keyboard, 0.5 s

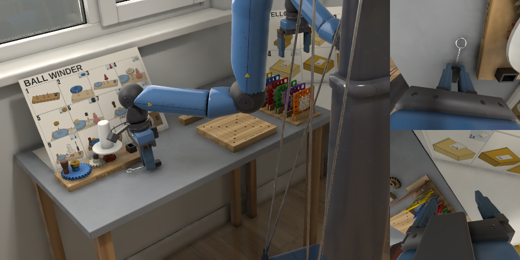R 328 612 1791, 0 100 0, 95 0 33, 94. L -193 755 1281, 9 99 4, -42 1 91, 19. Base. Camera 776, -3 45 89, 100 7 0

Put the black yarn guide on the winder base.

L> a8 r48 w4 k28 q3 j12 x19
